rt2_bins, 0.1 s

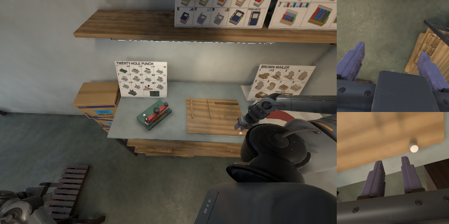R -17 -594 95, 0 1 -100, -90 -43 0, 31. L 604 303 151, 0 0 -100, 58 -82 0, 94. Base. Camera 200 -57 806, 30 -44 -85, -82 -57 0

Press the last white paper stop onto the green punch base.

0 118 124 127 128 128 128 171 128 128 128 128 128 128 0 128 128 128
